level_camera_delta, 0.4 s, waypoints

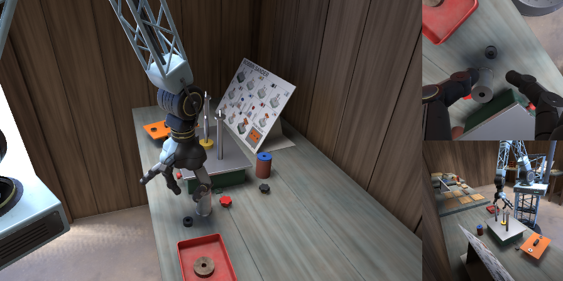R -73 548 638, 0 100 0, -88 0 47, 40, tips 0 -33 176, 30 124 157, 0 31 178, -30 125 157. Camera 663, 0 52 86, 100 1 0

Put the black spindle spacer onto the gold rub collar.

R500592490500500499499t500501500i500500500m500498500r500500500
